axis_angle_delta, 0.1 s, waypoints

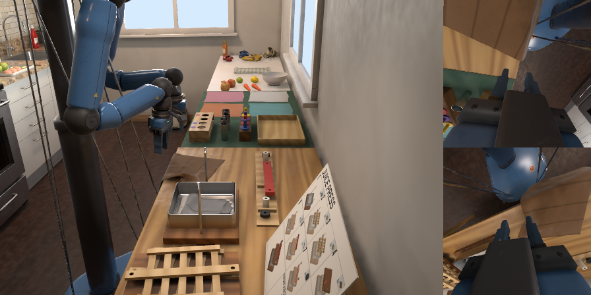R 185 -83 144, -9 4 -99, 44 90 -1, 37. L 246 163 122, -3 0 -100, -98 20 3, 37. Base. Camera 232 -1426 709, 12 91 -40, 99 -14 -3

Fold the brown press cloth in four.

right position: 0.6 -0.1 0.3; rotation: -0.12 -0.22 -0.97 4.8
left position: 0.8 -0.2 0.3; rotation: 0.18 0.86 0.48 2.4
base: 0.0 0.0 0.0
